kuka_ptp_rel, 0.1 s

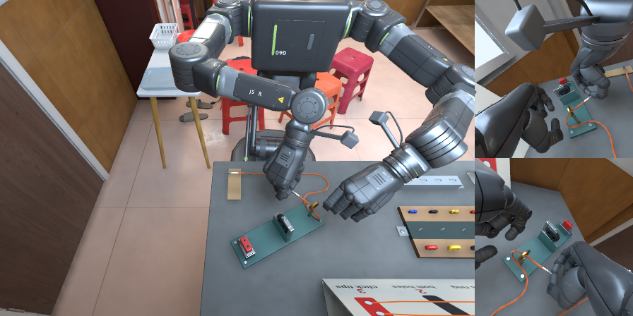R joints 102 12 -91 82 63 -92 109, 589 -10 48, -1 18 -98, 79 -60 -12, 0, tips 17 38 106, 19 52 108, 6 45 62, -10 43 56, -22 42 50. L joints 89 35 -71 76 102 -49 -18, 641 77 91, 9 -33 -94, -59 74 -32, 6, tips 18 -32 106, 18 -62 108, 7 -43 74, -10 -40 66, -21 -39 59. Torso joints 201. Base. Camera 903 -95 593, -60 -8 -80, -10 99 -2

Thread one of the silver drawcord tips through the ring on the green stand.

R: PTP_REL {A1 -0.18, A2 2.40, A3 -0.28, A4 2.42, A5 -0.73, A6 1.95, A7 -3.72}
L: PTP_REL {A1 0.29, A2 0.19, A3 -0.07, A4 0.10, A5 -0.23, A6 -0.65, A7 0.35}
L: GRIP(6.4)
